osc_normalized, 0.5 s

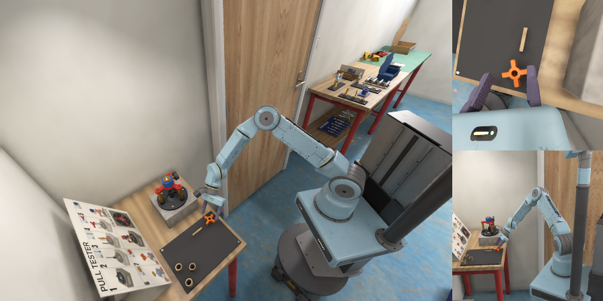R 637 -103 56, 44 56 -70, 78 -62 -1, 61. Base. Camera 625 420 870, -14 -74 -66, -98 20 -2

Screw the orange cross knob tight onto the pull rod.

[0.016, 0.033, -0.204, -0.011, 0.008, 0.001, -0.61, 0.000, 0.000, 0.000]
